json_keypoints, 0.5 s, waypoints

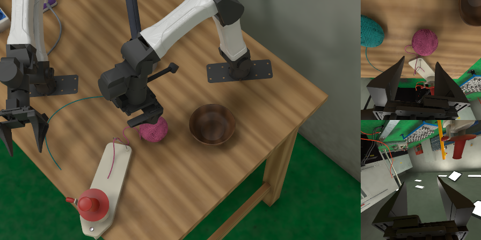R 346 -298 142, 99 4 -17, -3 100 8, 75. L 243 24 117, 16 -17 -97, 85 53 5, 75. Camera 991 153 1442, -47 -3 -88, 6 100 -6
{"right": {"points": [228.1, -303.5, 162.1, 347.7, -345.7, 138.4, 344.9, -251.1, 146.0]}, "left": {"points": [223.6, 44.2, 233.7, 283.6, 49.2, 119.5, 202.9, -0.9, 114.5]}}

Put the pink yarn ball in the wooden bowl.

{"right": {"points": [228.1, -303.5, 162.1, 347.7, -345.7, 138.4, 344.9, -251.0, 146.0]}, "left": {"points": [225.0, 48.4, 183.6, 285.0, 54.2, 69.6, 204.5, 4.1, 64.1]}}
